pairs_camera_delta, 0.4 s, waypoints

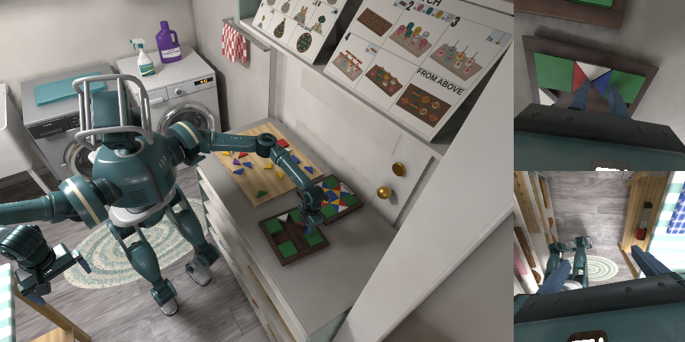R -509 300 803, 0 70 71, -70 51 -50, 110. L 208 234 1253, 0 70 71, 43 65 -63, 33. Base. Camera 1099, 0 -70 -72

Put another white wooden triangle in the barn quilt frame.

L: position x=+0 y=-21 z=+0 rotation rx=+0.7 ry=-0.2 rz=-0.2 | base forward=+0 left=+0 turn_left=+0.0
